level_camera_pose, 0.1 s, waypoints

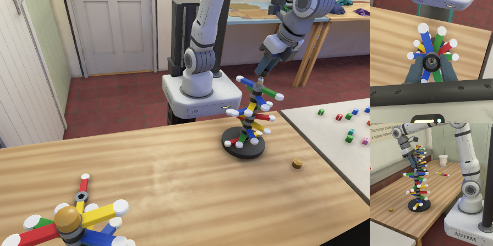R 261 316 671, -19 93 31, 85 0 53, 31. Base. Camera 1522, 3 63 78, 100 -5 0
R565579418481593531585500553031 B500500500

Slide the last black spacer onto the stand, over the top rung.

R565586418481593531585500553026
